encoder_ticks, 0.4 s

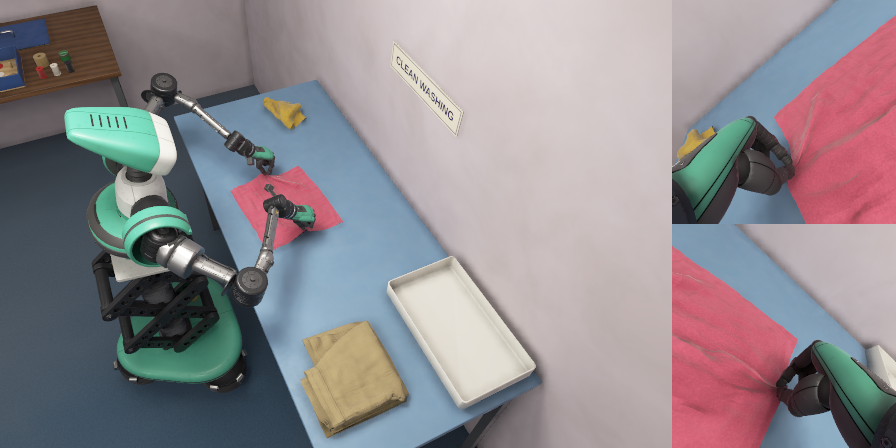R joints 76 49 -76 113 41 -73 62, 544 -127 848, 1 0 -100, 100 7 1, 0, tips 12 44 122, 17 53 124, 7 45 62, -10 43 56, -22 42 51. L joints 115 59 -120 121 48 -60 82, 516 193 849, 1 0 -100, -100 -7 -1, 0, tips 15 -39 123, 17 -52 125, 6 -45 63, -10 -43 56, -22 -42 51. Torso joints 205. Base. Camera 124 -1248 2320, 28 57 -77, 91 -42 2
2916,2607,1179,3332,2518,1222,2757,0,12,44,122,17,53,124,7,45,62,-10,43,56,-22,42,51,3354,2715,682,3425,2598,1367,2978,0,15,-39,123,17,-52,125,6,-45,63,-10,-43,56,-22,-42,51,205,0,0,2048

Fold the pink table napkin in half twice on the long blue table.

2910,2606,1175,3328,2510,1228,2760,0,19,73,107,22,25,108,7,45,62,-10,43,56,-22,42,50,3346,2713,680,3422,2588,1372,2983,0,19,-71,107,23,-22,107,6,-45,63,-10,-43,56,-22,-42,51,205,0,0,2048
